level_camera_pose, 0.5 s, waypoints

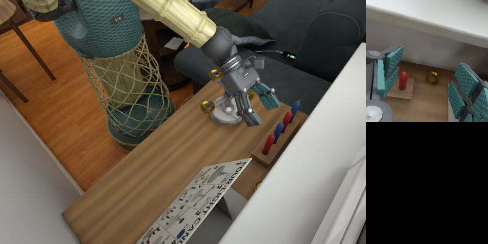R 182 490 386, 53 61 -58, -74 -1 -68, 75. Base. Camera 752, -7 80 60, 100 9 0
R546623346553561442426499432075 B500500500

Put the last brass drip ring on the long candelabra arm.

R547637329556561444430500429080
